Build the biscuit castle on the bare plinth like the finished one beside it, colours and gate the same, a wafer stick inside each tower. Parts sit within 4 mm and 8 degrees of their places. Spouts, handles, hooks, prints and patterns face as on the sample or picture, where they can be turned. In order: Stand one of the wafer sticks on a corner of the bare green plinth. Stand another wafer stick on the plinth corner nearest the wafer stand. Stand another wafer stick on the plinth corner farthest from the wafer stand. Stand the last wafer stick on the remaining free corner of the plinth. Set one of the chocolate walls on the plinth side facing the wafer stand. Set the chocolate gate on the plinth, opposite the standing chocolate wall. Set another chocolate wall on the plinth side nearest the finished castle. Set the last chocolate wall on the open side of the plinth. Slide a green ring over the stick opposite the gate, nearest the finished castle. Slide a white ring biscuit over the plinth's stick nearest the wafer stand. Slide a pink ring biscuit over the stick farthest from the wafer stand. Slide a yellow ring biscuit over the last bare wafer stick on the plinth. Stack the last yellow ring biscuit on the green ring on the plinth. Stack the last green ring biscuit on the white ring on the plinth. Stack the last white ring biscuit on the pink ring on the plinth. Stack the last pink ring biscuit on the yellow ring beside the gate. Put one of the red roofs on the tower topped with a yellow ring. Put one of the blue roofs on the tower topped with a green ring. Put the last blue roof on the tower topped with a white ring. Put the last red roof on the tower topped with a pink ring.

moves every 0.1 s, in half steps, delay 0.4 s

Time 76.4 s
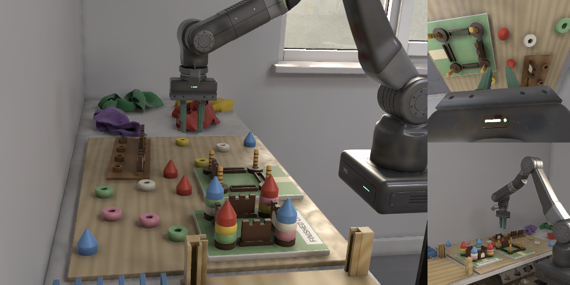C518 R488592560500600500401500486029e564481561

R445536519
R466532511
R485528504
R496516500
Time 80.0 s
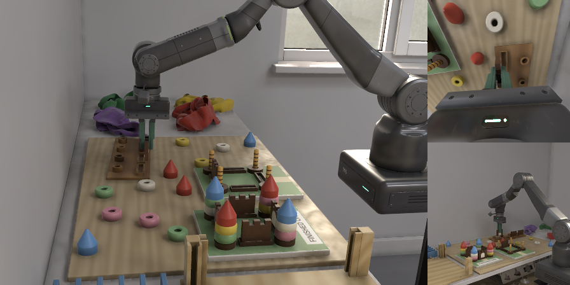C518 R463605569499600500401499490009e544499564

R614486486
R614488486501498498500
R616488487501496498500
R614496486
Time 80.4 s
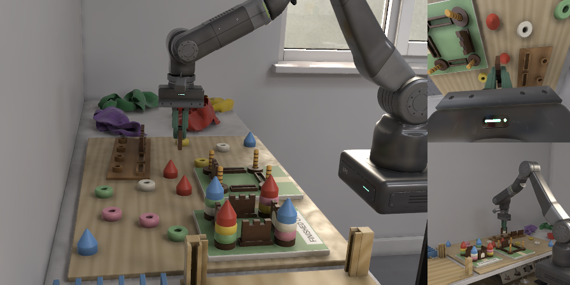C518 R486597566499600500401499488009e561483564

R611504487500498500500
R598520488500498500500
R583534492500496500500
R561552492
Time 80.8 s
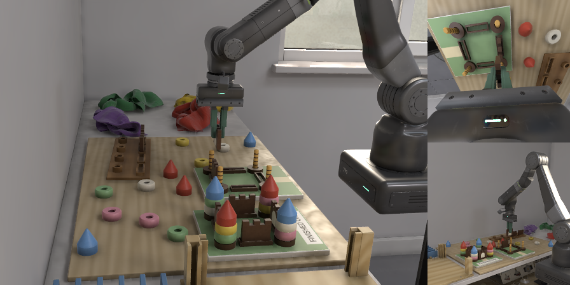C518 R507595563500600500401500485009e577472563

R542560495
R521554498
R509538500
R502520501
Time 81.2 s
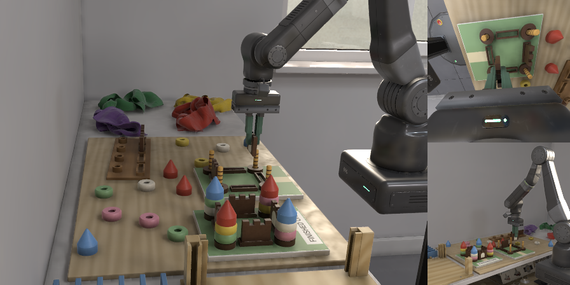C518 R531599561499600500401499483009e588467563

R502508501
hold
hold
hold
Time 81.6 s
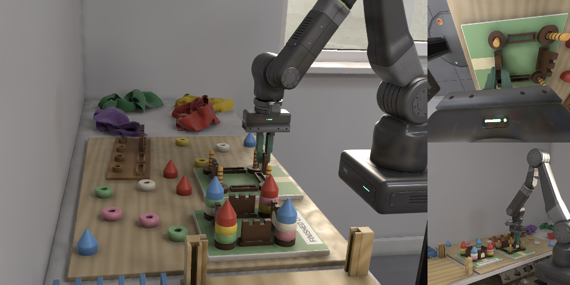C518 R536610560500600500402500482009e582471559

R500508500
R499516497
R499520497
R500518500500500500510
R502510501
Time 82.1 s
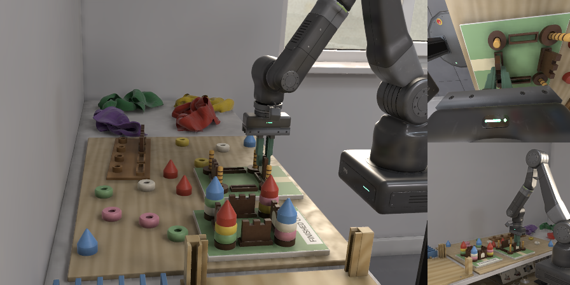C518 R536611560500600500402500482009e581471559

hold
hold
hold
hold
